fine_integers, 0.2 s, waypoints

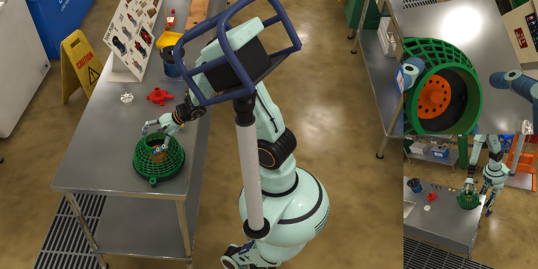R 472 108 973, 60 46 -66, 78 -51 36, 93, tips 0 -67 147, 29 16 144, -53 34 146. Base. Camera -429 855 2169, 45 -53 -72, -80 -60 -5
47176,10753,97278,-23483,-15239,-12693,9268,0,-6695,14652,2876,1648,14388,-5289,3409,14634,0,0,0

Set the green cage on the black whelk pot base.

47176,10753,97979,-23475,-15249,-12700,12163,0,-6995,14652,5576,3248,14688,-5989,3509,14634,-1,15,-1
